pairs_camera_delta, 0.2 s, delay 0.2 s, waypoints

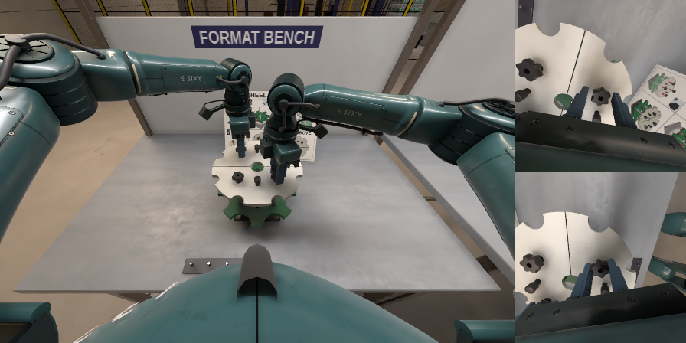R 53 9 460, 0 71 71, 29 68 -68, 28. L -52 -73 541, 0 71 71, -16 -70 70, 42. Base. Head 0 45. Camera 543, 0 -71 -71

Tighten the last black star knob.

R: position x=-1 y=+0 z=-1 rotation rx=+0.0 ry=-0.5 rz=-0.5 grip=+14 | L: position x=+0 y=-1 z=-1 rotation rx=+0.0 ry=+0.4 rz=+0.5 grip=-39 | base forward=+0 left=+0 turn_left=+0.0 | head pan=+0.0 tilt=-0.1
